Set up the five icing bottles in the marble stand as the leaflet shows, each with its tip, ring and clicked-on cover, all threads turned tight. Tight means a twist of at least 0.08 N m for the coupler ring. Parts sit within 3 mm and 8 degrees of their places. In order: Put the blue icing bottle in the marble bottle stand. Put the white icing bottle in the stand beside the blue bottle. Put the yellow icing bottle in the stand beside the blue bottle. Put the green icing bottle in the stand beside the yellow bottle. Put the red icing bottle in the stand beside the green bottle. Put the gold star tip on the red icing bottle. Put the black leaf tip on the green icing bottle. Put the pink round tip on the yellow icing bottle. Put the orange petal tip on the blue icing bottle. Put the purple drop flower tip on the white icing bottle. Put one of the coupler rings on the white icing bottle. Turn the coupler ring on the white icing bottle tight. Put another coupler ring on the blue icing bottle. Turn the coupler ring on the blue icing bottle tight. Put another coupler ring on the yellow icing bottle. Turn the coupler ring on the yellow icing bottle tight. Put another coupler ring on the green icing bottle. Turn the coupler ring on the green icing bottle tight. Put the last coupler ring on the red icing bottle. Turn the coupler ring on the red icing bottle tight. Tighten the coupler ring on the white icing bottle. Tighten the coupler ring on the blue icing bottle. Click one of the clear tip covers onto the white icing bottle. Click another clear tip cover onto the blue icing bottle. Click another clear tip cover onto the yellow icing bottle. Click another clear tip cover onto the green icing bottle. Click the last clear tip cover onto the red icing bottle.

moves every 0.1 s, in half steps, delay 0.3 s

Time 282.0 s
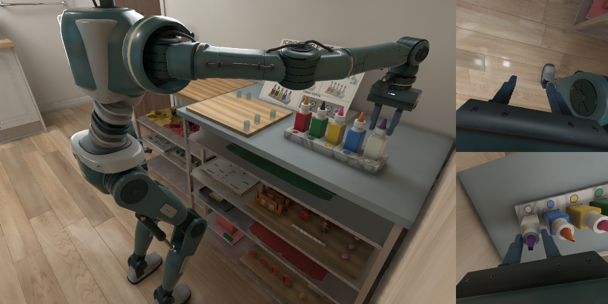C532 R609583416500600500431500572037e536534397 L387714524500600500570500429061e365590546

R500486500
R500474500
R500472500500490500500
R500478500500480500500
R500482500500472500500
R501482502500466500500
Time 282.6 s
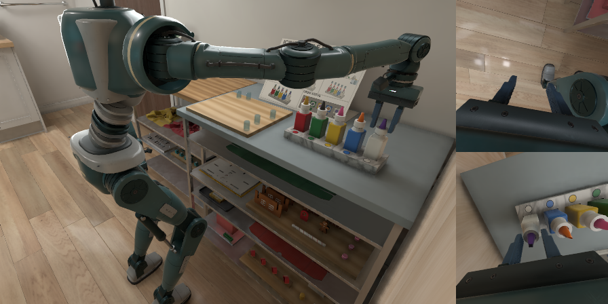C532 R609580416500600500431500572037e536533397 L387713524500600500570500429061e365590546

R499484503501464502500
R497486504501464502500
R495486504500464500500
R495486504500466500500
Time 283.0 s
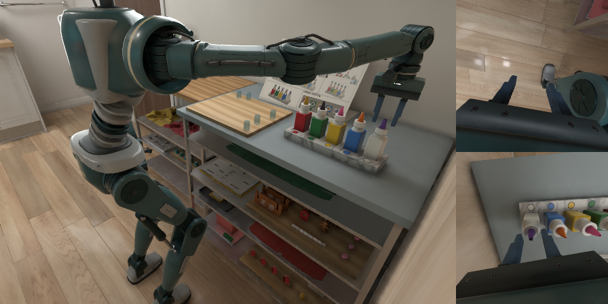C532 R609575416500600500418500557037e536531398 L387713524500600500570500429061e365590546

R494486505500466500500
R493488508500464500503
R493490508500464500500
R492492511500466500500
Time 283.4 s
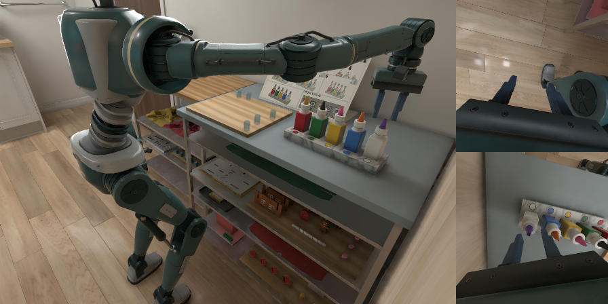C532 R608572417499600501405499532037e536530398 L387713524500600500570500429061e365590546

R490494511500466500500
R490494511500464500500
R489496510501464502500
R490498511501466502500e497494493
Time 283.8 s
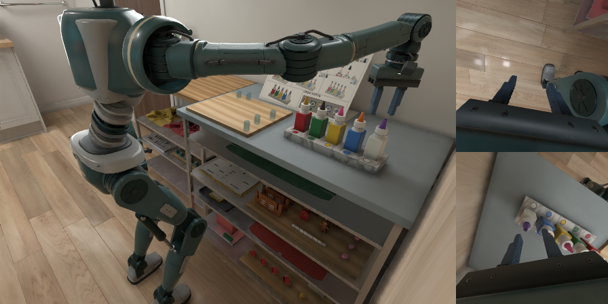C532 R606570419500600500400500505040e536529396 L387713524500600500570500429061e365590546

R490500511500466500500
R490500511500464500500
R490500511500466500500
R488500512500466500500
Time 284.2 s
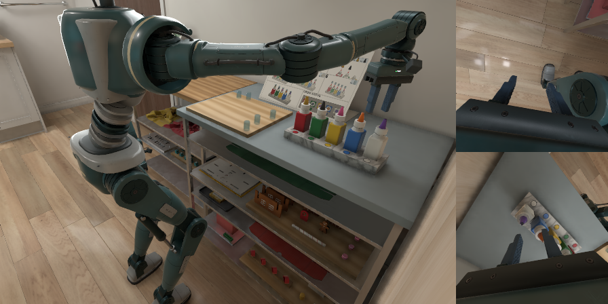C532 R603569421499600500403499475040e535529394 L387713524500600500570500429061e365590546

R488502512501464502500
R490502511501464502500
R490502511500466500500
R489504510500466500500
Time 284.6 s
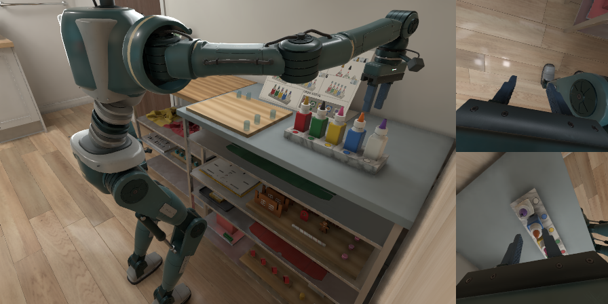C532 R601569424500600500412500453040e535529392 L387714524500600500570500429061e365590546

R491508509500474500500
R494510507500482500500
R497506504
hold
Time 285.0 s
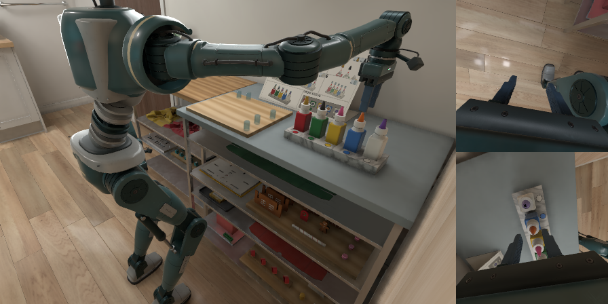C532 R599569426500600500428500431040e535530391 L387714524500600500570500429061e365590546

hold
hold
hold
R500514500
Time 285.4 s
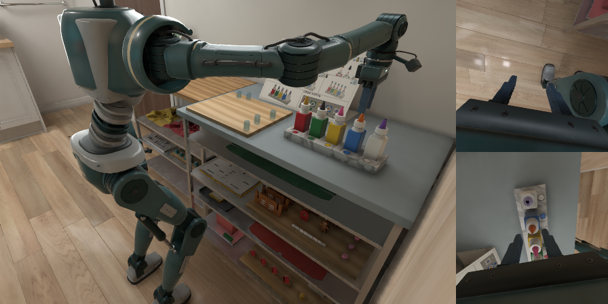C532 R598571427500600500434500425040e534530390 L387713524500600500570500429061e365590546

R499528498
R496542497
R497548499
R499540498500498500500
R500526500
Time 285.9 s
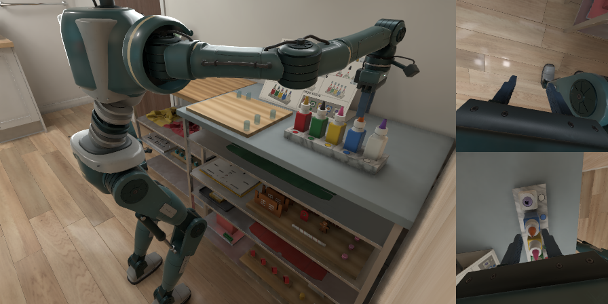C532 R598575427500600500434500425040e534531390 L387714524500600500570500429061e365590546

R500512500
R500504500
hold
R500500500500500500496
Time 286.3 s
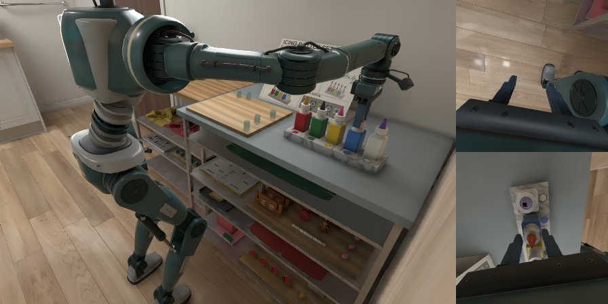C532 R598583427500600500434500425040e534534388 L387713524500600500570500429061e365590546

hold
R500500500500500500496
hold
R500500500500500500496
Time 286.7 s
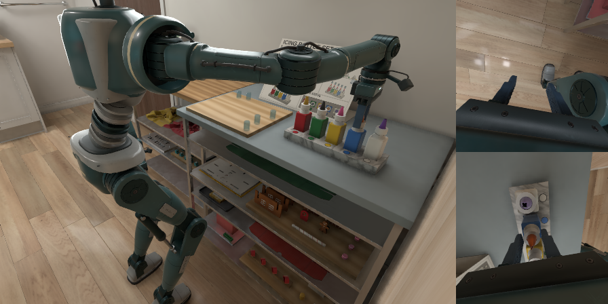C532 R598583427500600500434500425036e534534388 L387714524500600500570500429061e365590546

hold
R500500500500500500496
hold
R500500500500508500500
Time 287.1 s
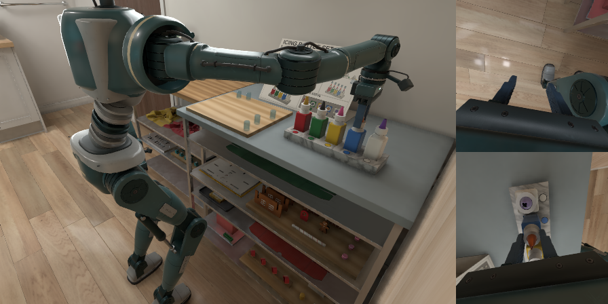C532 R598583427500600500434500425030e534534388 L387714524500600500570500429061e365590546

R500500500500546500500
R500500500500586500500
R500500500500602500500
R499500498500606500500
R499500498498606501500
